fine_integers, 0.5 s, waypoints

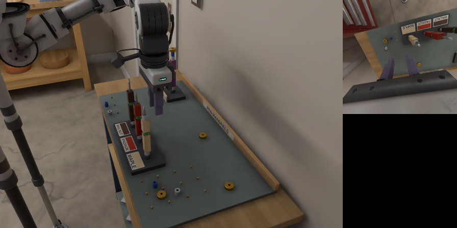R 567 -324 260, 0 0 -100, -3 100 0, 32. Base. Camera 391 -927 685, 28 76 -58, 94 -34 0
56655,-32397,26017,429,-31389,32,3177,0,0,0

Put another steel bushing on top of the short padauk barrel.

59008,-41078,11983,435,-31408,77,3177,0,3,1
